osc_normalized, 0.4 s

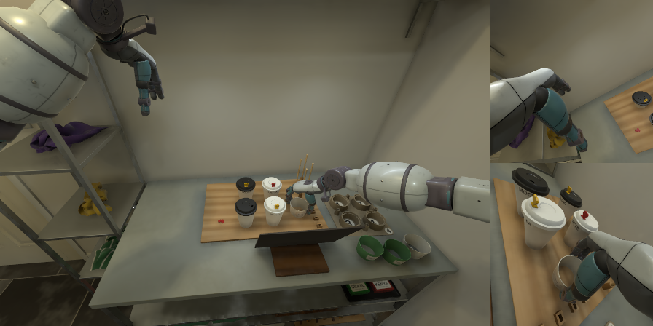R 722 -337 59, 0 -1 -100, 76 65 0, 78, tips 22 9 154, 34 107 154, 9 107 155. L 743 196 561, 0 0 -100, -100 0 0, 119, tips 22 14 152, 30 -130 154, 6 -130 154. Base. Camera 137 -10 748, 81 -10 -58, -12 -99 0

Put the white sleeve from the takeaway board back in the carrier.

[0.000, -0.012, 0.049, 0.000, 0.000, 0.000, 0.00, 0.000, 0.028, 0.000, 0.000, -0.026, -0.002, 0.000, -0.020, -0.006, 0.000, 0.000, 0.000, 0.000, 0.000, 0.000, -1.00, 0.000, 0.000, 0.000, 0.000, 0.000, 0.000, 0.000, 0.000, 0.000, 0.000, 0.000, 0.000]
